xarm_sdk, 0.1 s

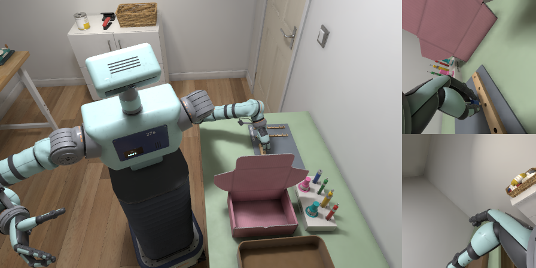R 413 -244 1268, 29 95 10, 96 -29 -2, 81, tips 13 -10 103, 18 89 104, 3 90 105. L 109 543 864, 3 25 -97, -100 10 0, 6, tips 13 -28 105, 20 -48 105, 5 -47 106. Base. Camera 751 -40 1804, -65 26 -72, 39 92 -2
right.set_servo_cartesian([412.7, -244.1, 1268.5, -12.2, -84.2, -94.9])
right.set_gripper_position(850)
right.move_thumb(12.6, -10.3, 103.3)
right.move_index(17.8, 89.0, 104.3)
right.move_middle(3.4, 89.6, 105.3)
left.set_servo_cartesian([109.5, 542.6, 864.2, -179.9, 14.8, -95.5])
left.set_gripper_position(67)
left.move_thumb(13.3, -28.3, 104.5)
left.move_index(20.3, -47.7, 105.1)
left.move_middle(5.1, -46.8, 105.8)
base.move(0.0, 0.0, 0.0)

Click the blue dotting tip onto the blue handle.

right.set_servo_cartesian([412.5, -244.1, 1268.5, -12.3, -84.2, -94.8])
left.set_servo_cartesian([110.2, 543.7, 864.1, -179.8, 14.8, -95.5])
left.set_gripper_position(0)
left.move_thumb(13.7, -40.4, 101.0)
left.move_index(19.0, -41.9, 103.1)
left.move_middle(4.7, -39.9, 102.7)
